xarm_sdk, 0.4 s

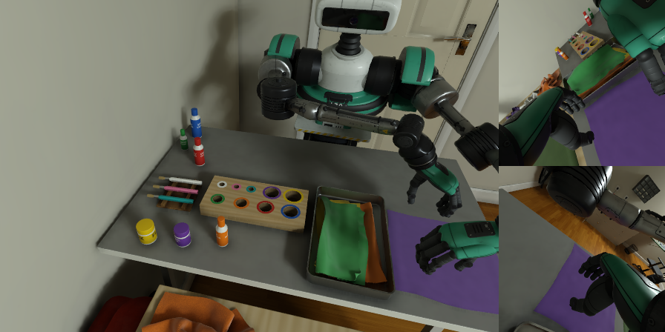R 450 263 90, 0 -1 -100, -4 100 -1, 51, tips 15 14 124, 22 80 126, 4 80 125, -13 80 121, -28 82 109. L 627 273 90, 0 -1 -100, -4 100 -1, 51, tips 15 -14 124, 21 -79 125, 4 -80 125, -13 -80 121, -28 -82 109. Base. Camera 1112 10 630, -75 -24 -61, -31 95 1
right.set_servo_cartesian([449.6, 262.5, 89.5, -179.4, 0.2, -177.5])
right.set_gripper_position(454)
right.move_thumb(14.7, 13.8, 124.2)
right.move_index(21.5, 80.1, 125.6)
right.move_middle(3.8, 80.1, 125.5)
right.move_ring(-12.7, 80.5, 121.2)
right.move_little(-27.8, 82.3, 109.4)
left.set_servo_cartesian([626.7, 272.5, 89.6, -179.5, -0.1, -177.9])
left.set_gripper_position(449)
left.move_thumb(15.1, -14.0, 124.3)
left.move_index(21.4, -79.4, 125.1)
left.move_middle(3.7, -79.9, 125.5)
left.move_ring(-12.7, -80.5, 121.3)
left.move_little(-27.8, -82.1, 108.9)
base.move(0.0, 0.0, 0.0)

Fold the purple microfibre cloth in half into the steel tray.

right.set_servo_cartesian([445.1, 303.2, 61.3, -179.8, 0.2, -178.5])
right.set_gripper_position(456)
right.move_thumb(14.8, 13.6, 124.2)
right.move_index(21.5, 80.2, 125.6)
right.move_middle(3.8, 80.2, 125.4)
right.move_ring(-12.6, 80.7, 121.2)
right.move_little(-27.9, 82.5, 109.4)
left.set_servo_cartesian([624.0, 309.5, 60.9, -179.4, -0.7, -178.7])
left.set_gripper_position(452)
left.move_thumb(15.1, -13.8, 124.3)
left.move_index(21.3, -79.5, 125.1)
left.move_middle(3.7, -80.1, 125.5)
left.move_ring(-12.6, -80.7, 121.3)
left.move_little(-27.8, -82.3, 108.9)
base.move(0.1, 0.0, 0.0)
